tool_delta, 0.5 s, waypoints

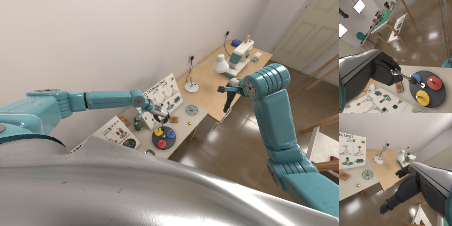R 251 390 319, 0 100 0, 30 0 95, 96, tips 15 -12 123, 21 106 124, 4 106 125. L -47 598 325, 0 100 0, -100 0 -4, 12, tips 16 -34 125, 24 -61 125, 7 -61 125. Base. Head 17 58. Camera 1733, 0 84 54, 100 0 0

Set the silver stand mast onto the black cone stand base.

R500500500 L499499500500499606488t502483494i498508498m500506497 B500500500
